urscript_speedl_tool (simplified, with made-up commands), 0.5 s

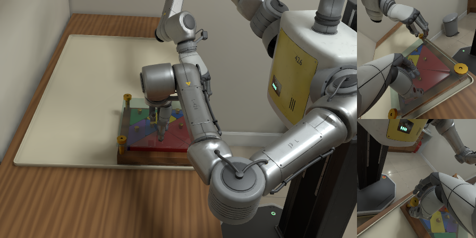R 105 716 1163, 0 100 -1, 46 -1 -89, 40, tips 14 22 134, 26 79 135, 7 79 135, -11 44 69. L -3 718 970, 0 100 -10, -2 -10 -99, 38, tips 14 -24 135, 25 -78 135, 7 -78 135, -11 -43 71. Base. Camera 810, 3 57 82, 100 -6 0

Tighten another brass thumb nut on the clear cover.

right: speedl(in_tool([-0.006, -0.001, -0.069, -0.01, 0.01, -0.24]), a=5)
right: rq_move(163)
right: set_thumb([0.000, 0.000, 0.000])
right: set_index([0.000, 0.000, 0.000])
right: set_middle([0.000, -0.002, 0.001])
right: set_ring([0.000, 0.001, 0.003])
left: speedl(in_tool([-0.007, 0.011, -0.072, 0.00, 0.00, -0.07]), a=5)
left: rq_move(159)
left: set_thumb([0.000, 0.000, 0.000])
left: set_index([0.000, 0.006, -0.002])
left: set_middle([0.000, 0.000, 0.000])
left: set_ring([0.000, 0.000, 0.000])
set_base([0.000, 0.000, 0.000])
